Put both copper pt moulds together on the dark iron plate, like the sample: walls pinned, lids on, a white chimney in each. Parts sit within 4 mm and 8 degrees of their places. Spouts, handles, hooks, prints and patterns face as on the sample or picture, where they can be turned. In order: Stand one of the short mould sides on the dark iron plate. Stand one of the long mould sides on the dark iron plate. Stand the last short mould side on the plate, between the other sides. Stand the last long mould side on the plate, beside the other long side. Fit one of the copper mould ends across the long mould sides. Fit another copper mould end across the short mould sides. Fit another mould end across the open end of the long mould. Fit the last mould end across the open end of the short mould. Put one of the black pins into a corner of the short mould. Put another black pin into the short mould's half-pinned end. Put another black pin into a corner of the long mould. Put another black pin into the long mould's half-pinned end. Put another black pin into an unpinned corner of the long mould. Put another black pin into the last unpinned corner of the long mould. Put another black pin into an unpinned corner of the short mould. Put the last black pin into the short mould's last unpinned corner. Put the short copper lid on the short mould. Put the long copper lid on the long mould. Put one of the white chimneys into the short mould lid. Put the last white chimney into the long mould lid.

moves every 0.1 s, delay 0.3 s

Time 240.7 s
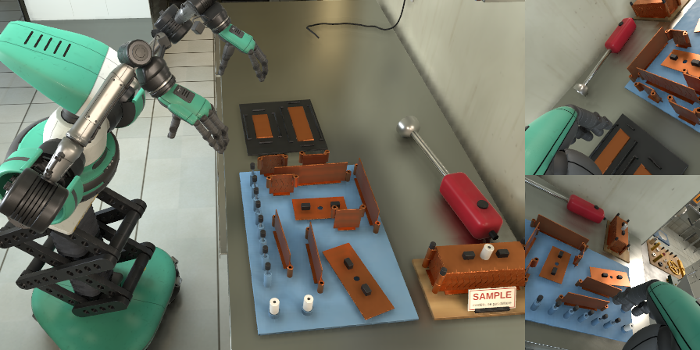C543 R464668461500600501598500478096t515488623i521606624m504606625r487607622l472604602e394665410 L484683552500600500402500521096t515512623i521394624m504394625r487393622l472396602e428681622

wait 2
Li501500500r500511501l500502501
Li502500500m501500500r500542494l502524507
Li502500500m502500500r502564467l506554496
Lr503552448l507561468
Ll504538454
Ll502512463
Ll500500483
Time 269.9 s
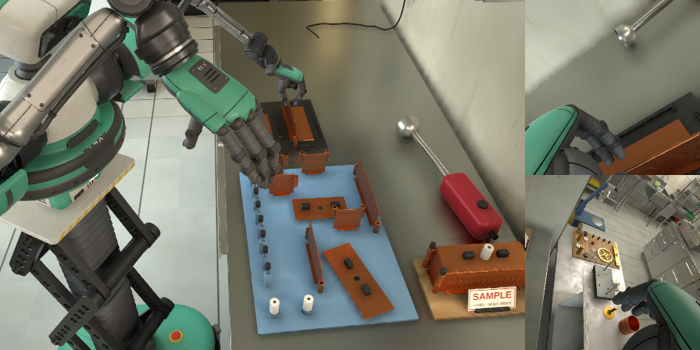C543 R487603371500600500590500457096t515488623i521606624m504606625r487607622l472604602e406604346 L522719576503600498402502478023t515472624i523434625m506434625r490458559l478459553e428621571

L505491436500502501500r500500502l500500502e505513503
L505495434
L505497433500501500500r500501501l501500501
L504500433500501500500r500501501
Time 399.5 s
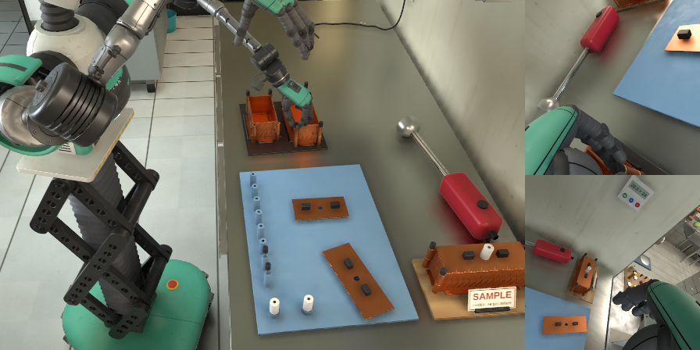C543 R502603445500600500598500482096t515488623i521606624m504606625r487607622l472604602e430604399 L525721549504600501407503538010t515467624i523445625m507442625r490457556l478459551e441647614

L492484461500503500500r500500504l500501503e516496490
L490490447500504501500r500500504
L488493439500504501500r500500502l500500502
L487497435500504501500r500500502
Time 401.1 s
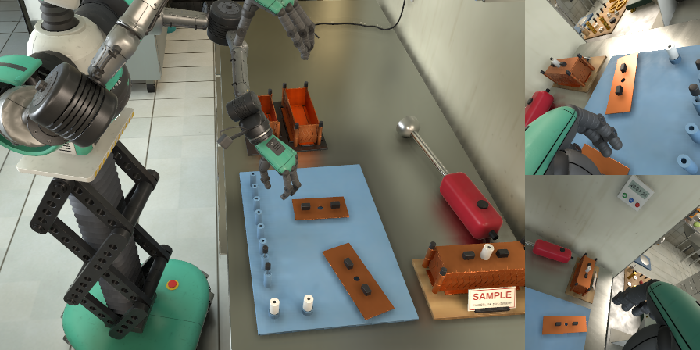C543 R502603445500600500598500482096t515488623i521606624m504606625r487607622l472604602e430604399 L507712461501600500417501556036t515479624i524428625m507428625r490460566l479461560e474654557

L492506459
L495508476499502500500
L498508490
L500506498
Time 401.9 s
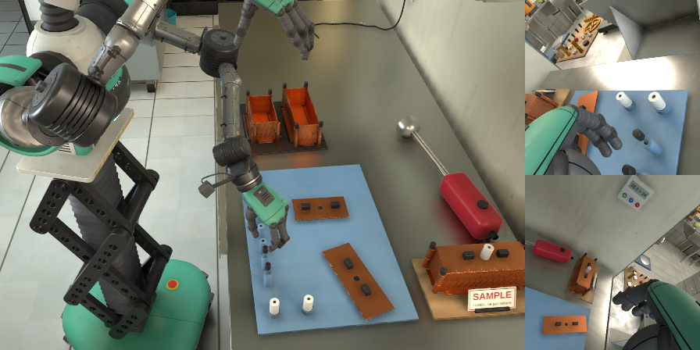C543 R502603445500600500598500482096t515488623i521606624m504606625r487607622l472604602e430604399 L500717432500600499422500562036t515479624i524428625m507428625r490460566l479461560e471657533

L500508500t500495500i500504500m500505500
L500512501
L501513501t500496500i500504500m500505500
L501511500t500496500i500504500m500505500
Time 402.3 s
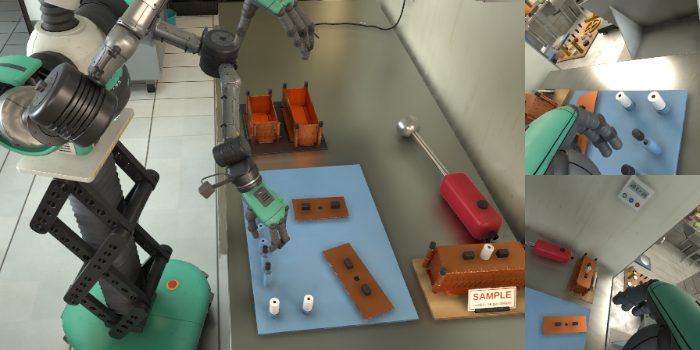C543 R502603445500600500598500482096t515488623i521606624m504606625r487607622l472604602e430604399 L500718432500600499422500562034t515478624i524429625m507429625r490460566l479461560e471658533

L500508500m500505500
L499504500t500496500i500504500m500505500
Lt500496500i500504500m500505500
Lt500496500m500505500
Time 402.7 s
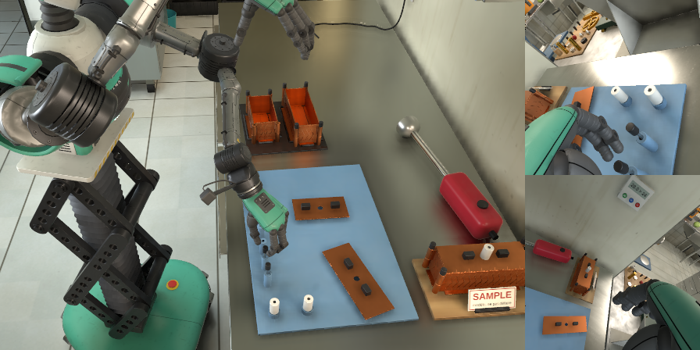C543 R502603445500600500598500482096t515488623i521606624m504606625r487607622l472604602e430604399 L501723432500600499422500562023t515473624i524434625m507436625r490460566l479461560e470660532

Lt500496500i500504500m500505500
Lt500496500i500504500m500505500
Lt500496500i500504500m500505500
Lt500501500i500504500m499500500
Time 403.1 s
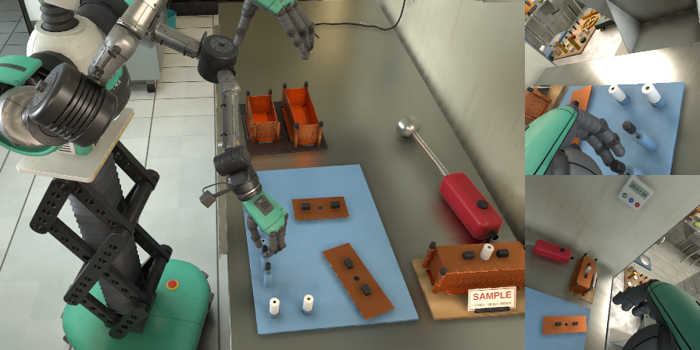C543 R502603445500600500598500482096t515488623i521606624m504606625r487607622l472604602e430604399 L500724433500600499422500562013t515468624i524439625m507442625r490460566l479461560e470660532

Li500504500m500499499
Li500504500
Li500505500
L500498500t500499500
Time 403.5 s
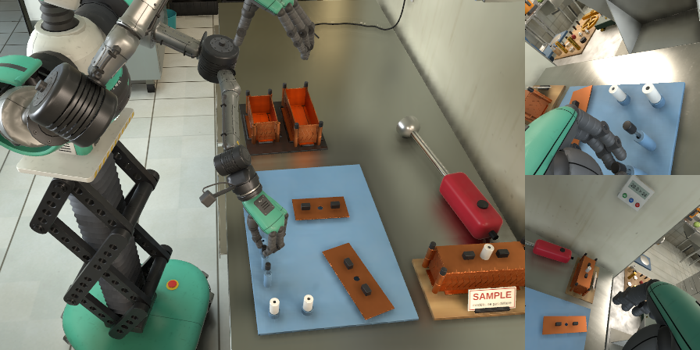C543 R502603445500600500598500482096t515488623i521606624m504606625r487607622l472604602e430604399 L500724433500600499422500562009t515467625i524443625m506444626r490460566l479461560e470660532

L500495500t501493498i499501499m499503499r500500499l500500499
L500489500t501488497i498502498m499505498r500500497l500500497
L500483500t501491498m500504499l501500497
L500472500t500492498i499503499r500500497e505483501
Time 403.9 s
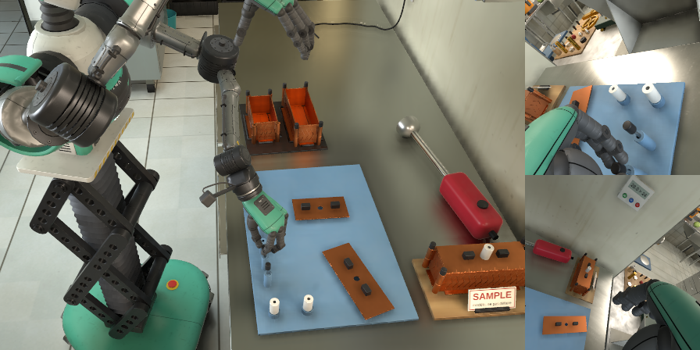C543 R502603445500600500598500482096t515488623i521606624m504606625r487607622l472604602e430604399 L500723433500600499422500562008t515468624i524448625m507443625r490460566l479461560e470660532

L500464501m500505498r500500497l501499497
L500463506
L501469514i499504498m499506497r500500497
L504473529501502500500t500491497r500500497l500500498
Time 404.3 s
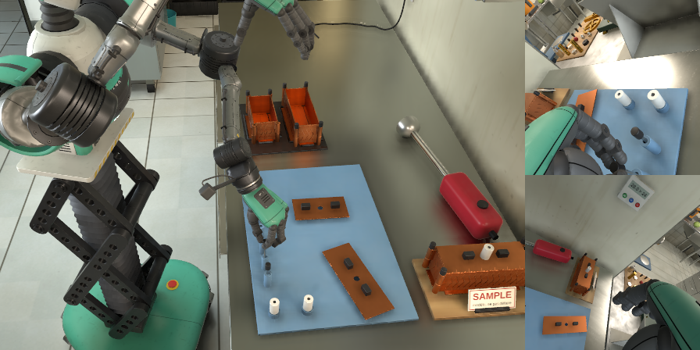C543 R502603445500600500598500482096t515488623i521606624m504606625r487607622l472604602e430604399 L501714432500600499422501562005t515465624i523447625m507443625r490460563l479461557e472654533

L506478544501503500500t500490497i499504498m500506497l500500498
L507482555500503501500t500488496i499504498m500507497r500499497l500500498e505490555
L507487562500503501500l500499498e500492561
L507491564500503500500i499505499m499508497e494494563
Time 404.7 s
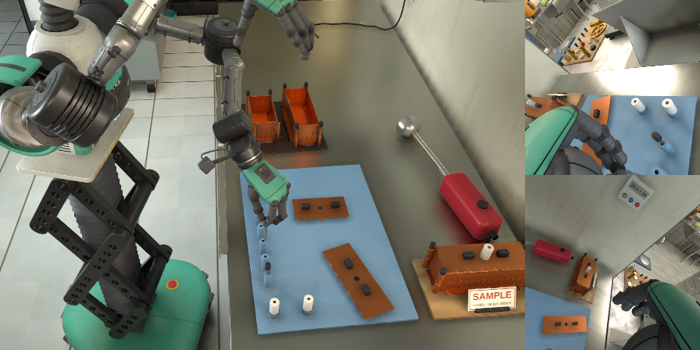C543 R502603444500600501598500482096t515488623i521606624m504606625r487607622l472604602e430604399 L501702441500600500423500563004t515465624i523448624m506444625r490460559l479460554e475650546

L507494564500504500500r499499499e488496562
L507496564501504501500e483495559
L507498564501504501500i499504498m500508496r500499499l500499499
L508498564500504501500
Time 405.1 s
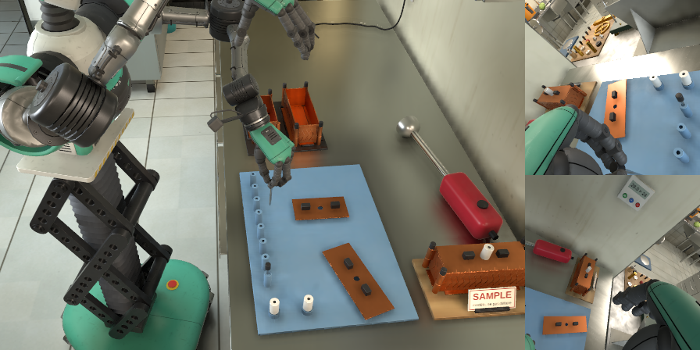C543 R502603445500600500598500482096t515488623i521606624m504606625r487607622l472604602e430604399 L505697466501600499426501567004t515464624i523448625m506444625r490459557l479459552e473647572

L508500565500503501500
L508500564500503500500i499503499r499498499
L507501564501504500500
L507501563501504501500e464493536
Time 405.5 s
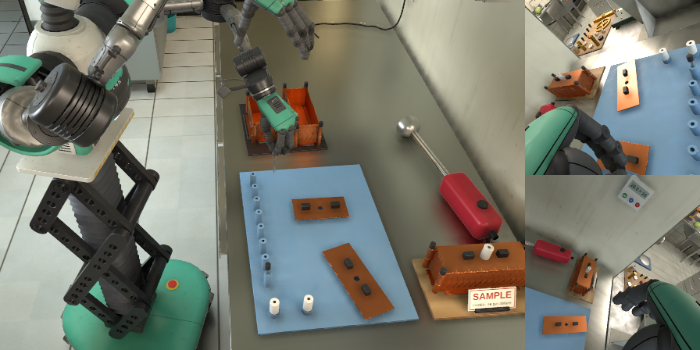C543 R502603445500600501598500482096t515488623i521606624m504606625r487607622l472604602e430604399 L508695493500600499429501571003t515464624i523449624m506444625r490458556l478458551e462646595

L508501563500503501500e464492531
L508502563500503500500
L507504563501504500500
L507505561501504500500
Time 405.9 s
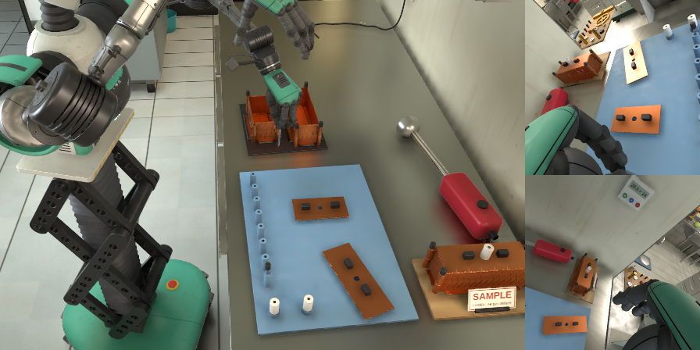C543 R502603445500600500598500482096t515488623i521606624m504606625r487607622l472604602e430604399 L511696520500600500433500574003t515464624i523448625m506444625r489457556l478458551e447644611

L507507557500503500500
L506509546500502500500
L504511533500502500500
L503511518t499489496
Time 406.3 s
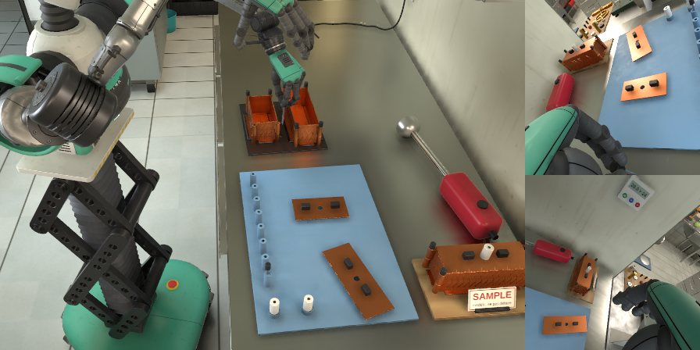C543 R502603445500600500598500482096t515488623i521606624m504606625r487607622l472604602e430604399 L514698546500600500437501577003t515464624i523448625m506444625r489457556l478458551e434643619

L501510508
L500506501501500501500
hold
hold
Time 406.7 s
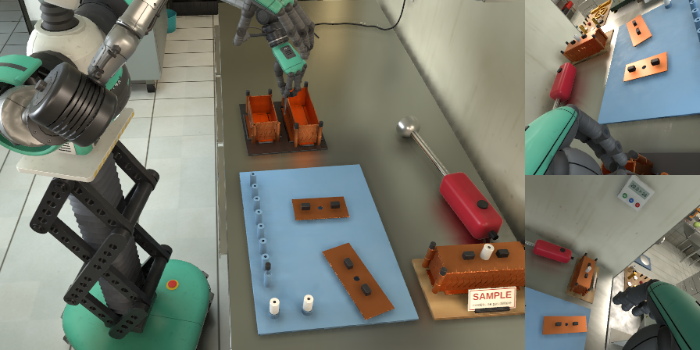C543 R502603445500600500598500482096t515488623i521606624m504606625r487607622l472604602e430604399 L516702558501600499439501579003t515464624i523448625m506444625r489457556l478458551e431643620

Li500502499m499509495
L499500500500500499500
L496500498
L492501495499500498500t498493498i499500500m500507497
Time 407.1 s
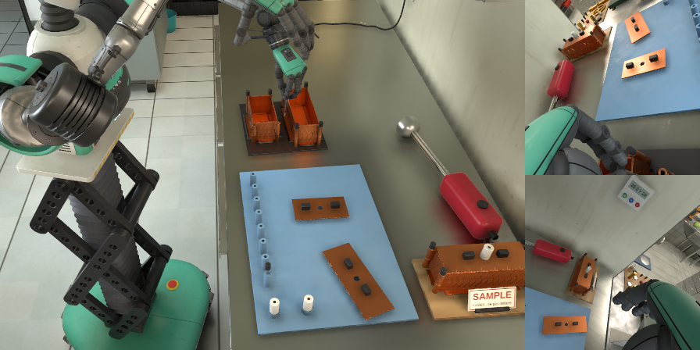C543 R502603445500600500598500482096t515488623i521606624m504606625r487607622l472604602e430604399 L516703558500600500438500579003t515464624i523449625m506444625r489457556l478458551e431643620

L489502493498500497500
L488504494499500496500
L490504495499500497500i500501500
L493503496499500498500
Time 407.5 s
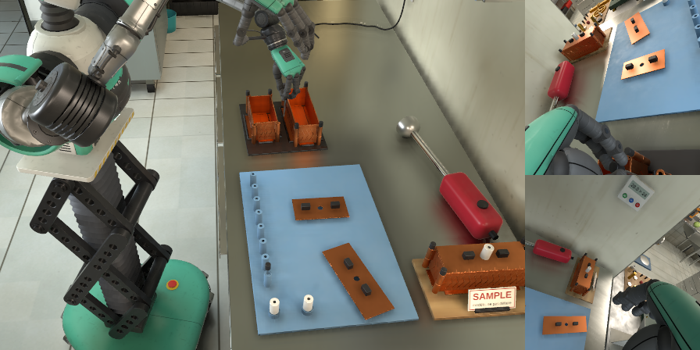C543 R502603445500600500598500482096t515488623i521606624m504606625r487607622l472604602e430604399 L514703557502600499438502579004t514464624i523448625m505444625r489457556l478458551e429643621

L496504497
L499505499
L500505500
L500505500
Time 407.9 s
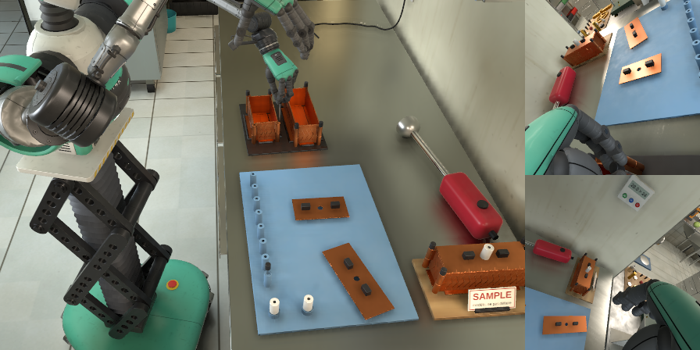C543 R502603445500600500598500482096t515488623i521606624m504606625r487607622l472604602e430604399 L511705555506600498439506579004t514465624i523448625m505444625r489457556l478458551e426642622

L500505500
L500504500
L500502500
hold
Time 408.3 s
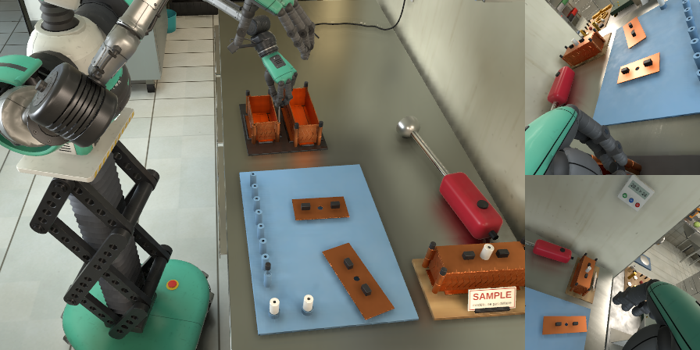C543 R502603445500600500598500482096t515488623i521606624m504606625r487607622l472604602e430604399 L510707555506600497439506579004t514465624i523448625m505444625r489457556l478458551e426643622

L500500500
hold
L500501500
L500504500
L500509500
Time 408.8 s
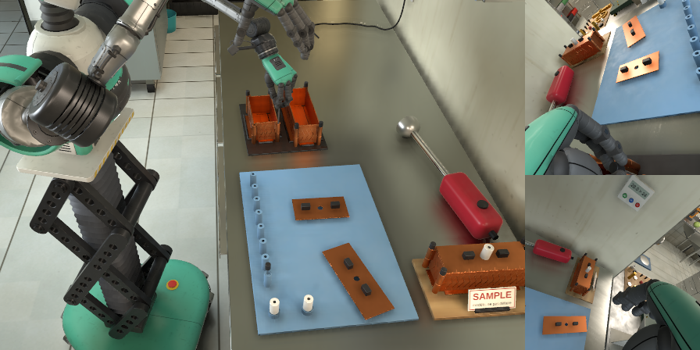C543 R502603445500600500598500482096t515488623i521606624m504606625r487607622l472604602e430604399 L511708555506600497439506579004t514465624i523448625m505444625r489457556l478458551e427643621

L500516500
L500522500
L499523500
L499522500
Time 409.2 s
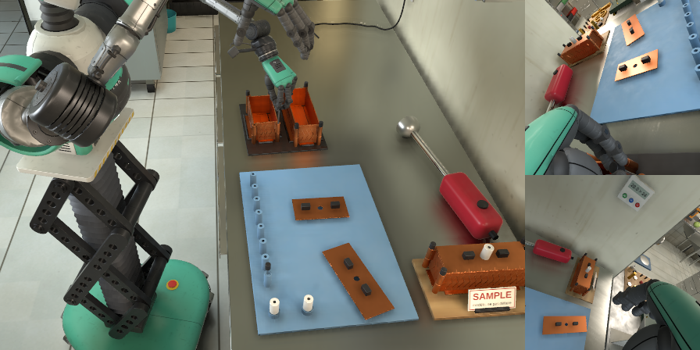C543 R502603445500600500598500482096t515488623i521606624m504606625r487607622l472604602e430604399 L511712555506600498439506579004t514465624i523448625m505444625r489457556l478458551e427644621

L500517500
L500512500
L500505500
hold
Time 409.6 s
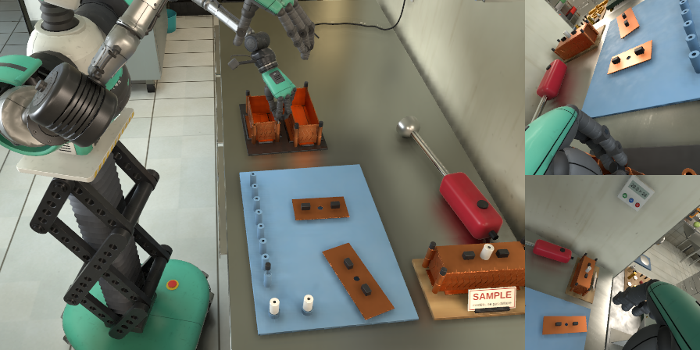C543 R502603445500600500598500482096t515488623i521606624m504606625r487607622l472604602e430604399 L511721555506600497439505579004t514465624i523448625m505444625r489457556l478458551e429646620

hold
L500501500t499496499m500504498
Lt500499500m500501500
Lt500501500i500499500m500499500
L500498500t500502500i500498500m500498500
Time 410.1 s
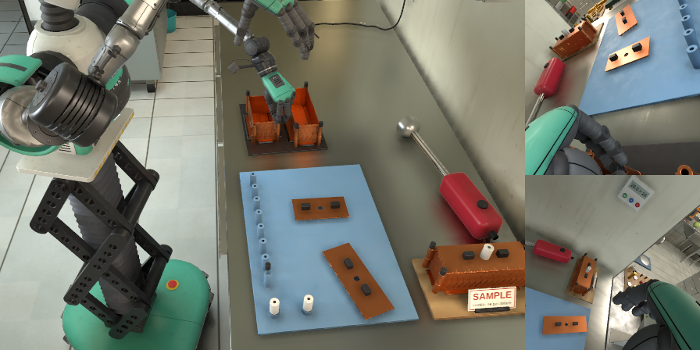C543 R502603445500600500598500482096t515488623i521606624m504606625r487607622l472604602e430604399 L511723555506600497439506579004t514465624i523448625m505444625r489457556l478458551e430646620

L500489500t500502500i500497500m500498500
L500479500t500503500i500496500m500497500
L500469500t500508500i500487500m500491500r500502504l500501503
L500463500t501513500i500483501m500487500
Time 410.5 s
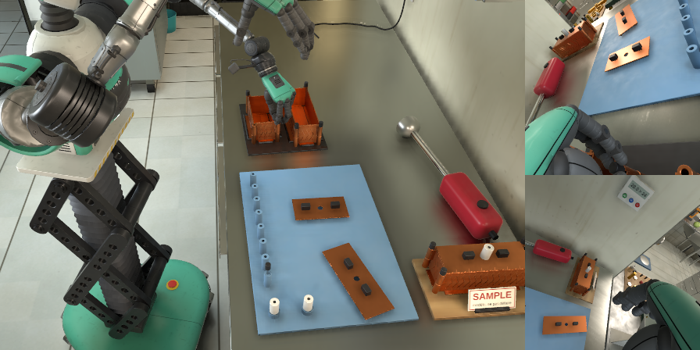C543 R502603445500600500598500482096t515488623i521606624m504606625r487607622l472604602e430604399 L511723555506600497439506579008t514467624i523447625m505442625r489457556l478458551e429646620

L500460500t501509500m501489500r500502507l501502506
L500461500r500500504l501501503
L500467500r500500503l500500502
L500474500r500500502l500500502
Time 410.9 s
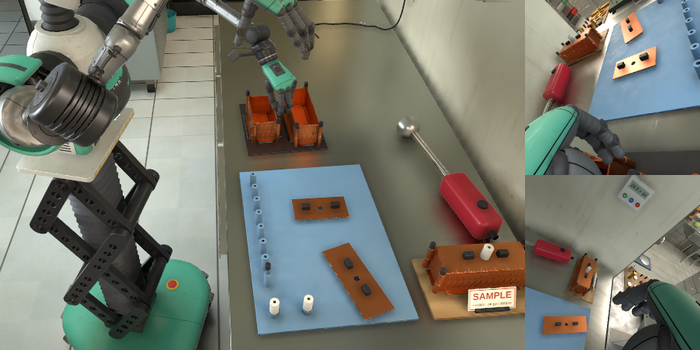C543 R502603445500600500598500482096t515488623i521606624m504606625r487607622l472604602e430604399 L511709555506600498439506579030t514476624i523433625m505431625r490459559l478459553e426643622

L500485500r500500502
L500494500r500500502
Li501499500r500500502l501500502
hold
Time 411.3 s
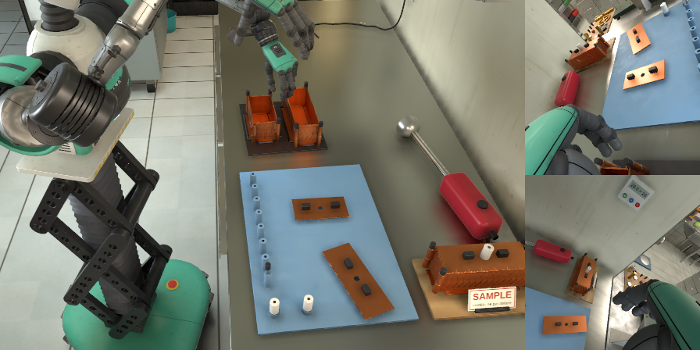C543 R502603445500600500598500482096t515488623i521606624m504606625r487607622l472604602e430604399 L511696555506600498439506579036t515479624i523429626m506428626r490459563l478460557e425641622

Lr500501501
hold
B501497500
B503488500
B507476500
B511463500
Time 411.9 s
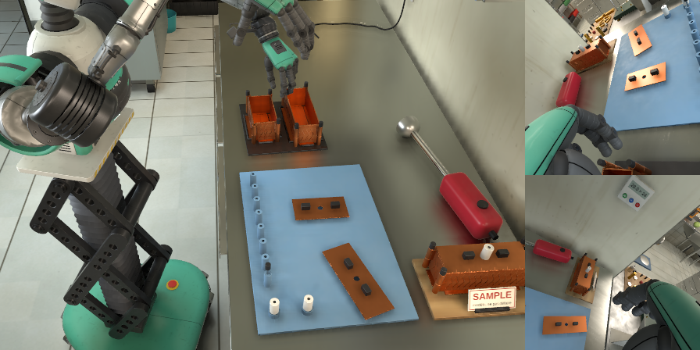C543 R502603445500600500598500482096t515488623i521606624m504606625r487607622l472604602e430604399 L510696555506600498439506579036t515479624i524428626m506428626r490460566l479460559e425641622

B514452499
B515444499
B517439499
B518438500
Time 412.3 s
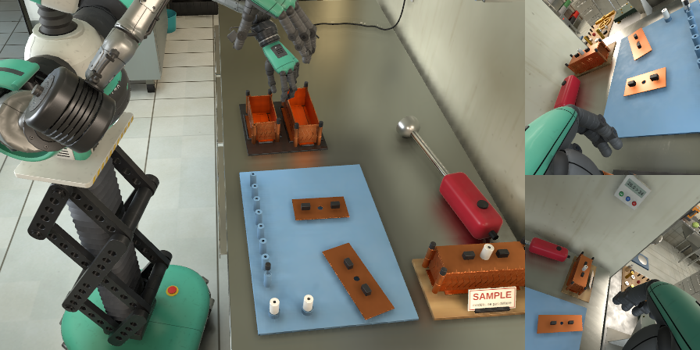C543 R503602435500600500598500482096t515488623i521606624m504606625r487607622l472604602e431604384 L512696545506600497439506579036t515479624i524428626m506428626r490460566l479460559e426641607

B517440500
B515445499
B513452499
B511462500
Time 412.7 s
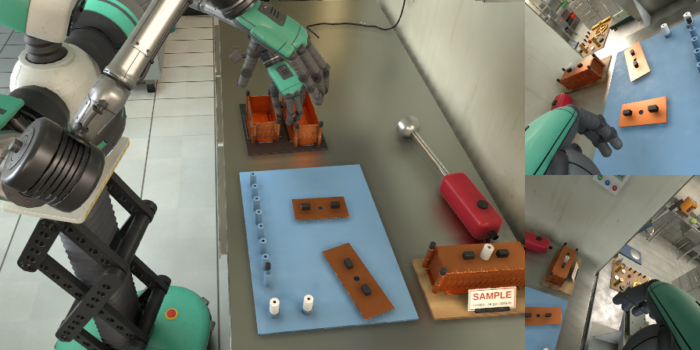C543 R506603405500600501598500482096t515488623i521606624m504606625r487607622l472604602e434604358 L514696516506600498439505579036t515479624i524428626m506428626r490460566l479460559e429641581

B508474500
B504487500
hold
hold
